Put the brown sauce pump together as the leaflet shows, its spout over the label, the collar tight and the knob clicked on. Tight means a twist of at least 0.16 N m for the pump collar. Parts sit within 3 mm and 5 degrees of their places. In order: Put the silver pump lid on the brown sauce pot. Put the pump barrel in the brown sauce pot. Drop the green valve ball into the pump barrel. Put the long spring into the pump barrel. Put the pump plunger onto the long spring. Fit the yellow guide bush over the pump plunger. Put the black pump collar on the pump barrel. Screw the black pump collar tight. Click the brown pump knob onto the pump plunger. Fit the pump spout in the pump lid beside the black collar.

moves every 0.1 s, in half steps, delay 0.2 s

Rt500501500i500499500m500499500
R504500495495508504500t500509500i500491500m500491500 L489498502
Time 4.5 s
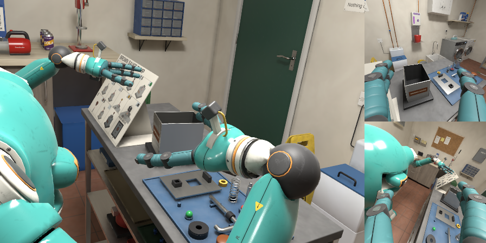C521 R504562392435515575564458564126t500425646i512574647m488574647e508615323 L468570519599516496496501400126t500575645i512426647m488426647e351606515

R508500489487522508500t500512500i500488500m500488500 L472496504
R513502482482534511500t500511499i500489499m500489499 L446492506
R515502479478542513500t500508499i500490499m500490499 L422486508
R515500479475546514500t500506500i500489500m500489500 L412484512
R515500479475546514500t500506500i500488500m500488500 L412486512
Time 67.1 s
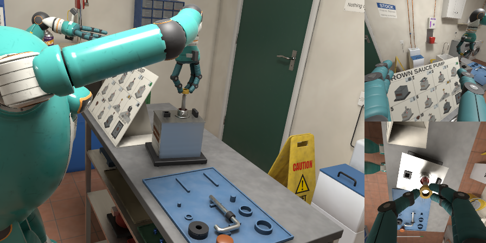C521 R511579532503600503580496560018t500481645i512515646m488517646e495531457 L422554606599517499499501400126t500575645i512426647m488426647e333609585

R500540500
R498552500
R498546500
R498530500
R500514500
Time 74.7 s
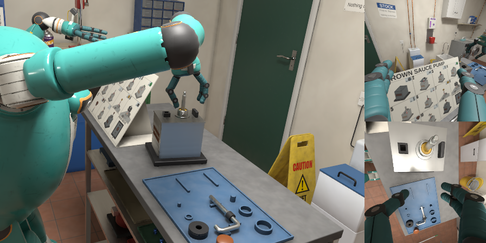C521 R515583502523596515593474524065t500458645i512541647m488540647e500529419 L422554606599517499499501400126t500575645i512426647m488426647e333609585

R512548396526560497500
R512548396525562503500
R514550398521560510500
R516550397518562516500
R517550399513562523500
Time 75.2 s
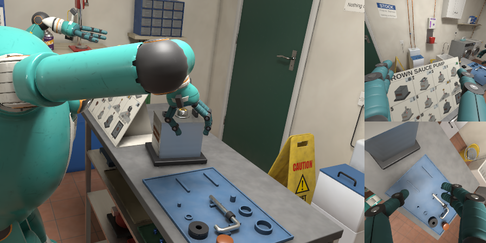C521 R518596474534592520590474465066t500458645i512541647m488541647e492534388 L422554606599517499499501400126t500575645i512426647m488426647e333609585

R515552402507560529500
R517552401502558532500
R519552401498556532500e474504467
R517552403493550531500e481506476
R517554403489546529500e488508483
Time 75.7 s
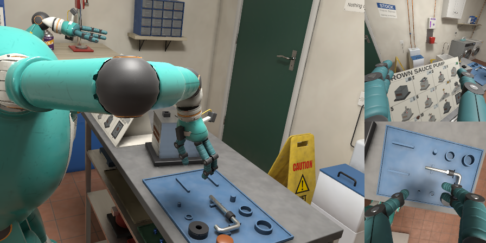C521 R522611446518598510560497420066t500458645i512541647m488541647e483538373 L422554606599517499499501400126t500575645i512426647m488426647e333609585

R514554412489538523500
R514546426492528517500
R506542451495516511500
R503532477
R502516496
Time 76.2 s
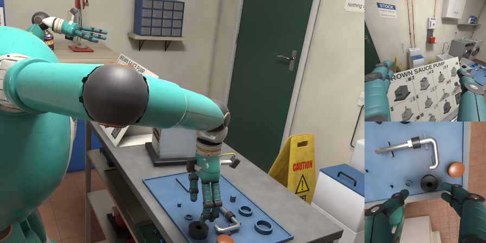C521 R525624425500600501532501405066t500458645i512541647m488541647e480541370 L422554606599517499499501400126t500575645i512426647m488426647e333609585

hold
R500500500
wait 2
R500520502t500505500i500495500m500495500
R500540504
R500544504t500505500i500495500m500495500
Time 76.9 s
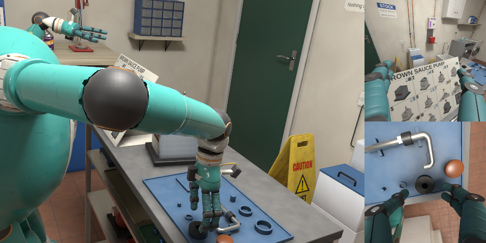C521 R525627424500600501532501405066t500458645i512541647m488541647e481542370 L422554606599517499499501400126t500575645i512426647m488426647e333609585

R500532502t500505500i500495500m500495500
R500518502t500505500i500495500m500495500
R500506500t500505500i500495500m500495500
Rt500505500i500494500m500495500
Rt500505500i500494500m500495500
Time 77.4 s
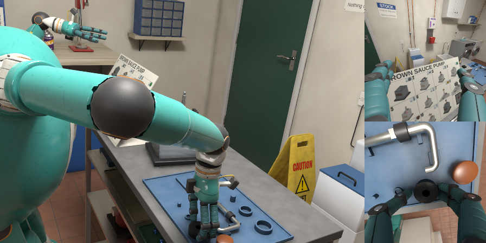C521 R525635425500600501532501405050t500466645i512533647m488533647e483545372 L422554606599517499499501400126t500575645i512426647m488426647e333609585

Rt500502500i500494500m500498500
Ri500498499m500498499
Rt500507499i500496499m500495499
Rt500511497i500493498m500492498
R500496500t500512497i500492498m500491498
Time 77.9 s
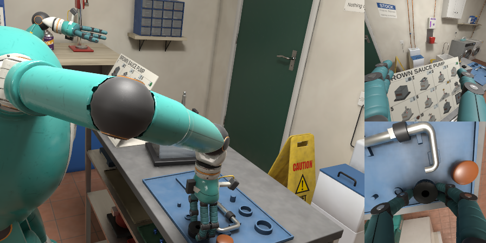C521 R525635425500600501532501405044t500469646i512529647m488530647e483545371 L422554606599517499499501400126t500575645i512426647m488426647e333609585

R498482504t500512497i500491498m500490498
R498464514500498498500
R495450541503488492500i500491498
R490442568507476487500
R486438584508464481500
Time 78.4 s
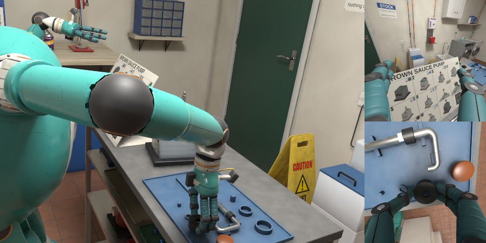C521 R525628429503600501536500407042t500470645i512528647m488530647e483543371 L422554606599517499499501400126t500575645i512426647m488426647e333609585

R484438590509456475500e510480519
R484440592507450471500e512478521
R485440594505446469500
R484442592501444470500
R484444590497442472500
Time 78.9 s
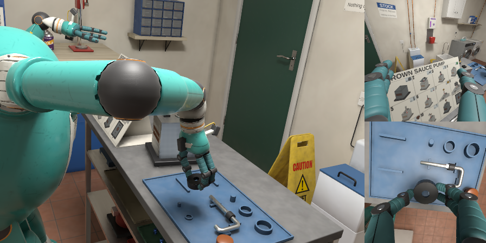C521 R522611453523596512570492429042t500470645i512528647m488530647e486538377 L421554606599517499499501400126t500575645i512426647m488426647e333609585

R486444590491442475500
R486446590488440479500
R488446592482440486500e533474579
R486446592479442490500
R486446592475442497500
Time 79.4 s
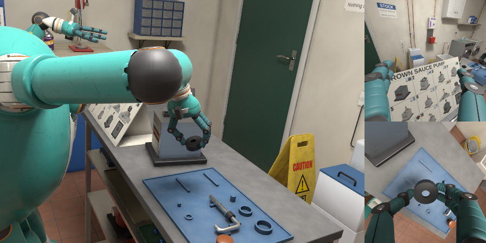C521 R518596478534592520593470478042t500470645i512528647m488530647e495534393 L422554606599517499499501400126t500575645i512426647m488426647e333609585

R489448594474442503500
R491448596473442509500
R489448598473444513500
R487448600476446517500
R488450602478450521500
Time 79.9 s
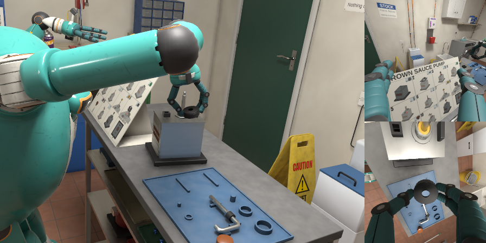C521 R515582504521597512590477536042t500470645i512528647m488530647e500528422 L422554606599517499499501400126t500575645i512426647m488426647e333609585

R489454600482456520500
R491462594488462517500
R490486574493474511500
R494514549497486506500
R499528522
